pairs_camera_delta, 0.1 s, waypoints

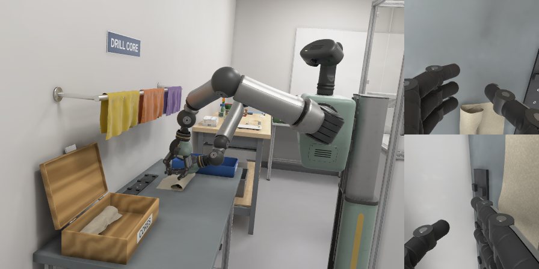R -154 166 1720, -94 24 24, 27 96 10, 32, tips 0 -36 142, 23 9 155, 0 14 156, -23 9 156. L -108 161 1463, -20 96 20, -96 -23 17, 31, tips 0 25 145, 23 -23 147, 0 -23 146, -23 -23 146. Base. Camera 534, 7 -98 -17

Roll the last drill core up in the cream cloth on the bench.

R: position x=+15 y=-5 z=-4 rotation rx=-0.5 ry=+0.1 rz=-0.6 grip=+1 thumb thumb_x=+0 thumb_y=+0 thumb_z=+0 index index_x=+0 index_y=+0 index_z=+0 middle middle_x=+0 middle_y=+1 middle_z=+1 ring ring_x=+0 ring_y=+0 ring_z=+0 | L: position x=+0 y=-1 z=+0 grip=+1 thumb thumb_x=+0 thumb_y=+0 thumb_z=+0 index index_x=+0 index_y=+0 index_z=+0 middle middle_x=+0 middle_y=-1 middle_z=+0 ring ring_x=+0 ring_y=-1 ring_z=+0 | base forward=-1 left=+1 turn_left=+0.0
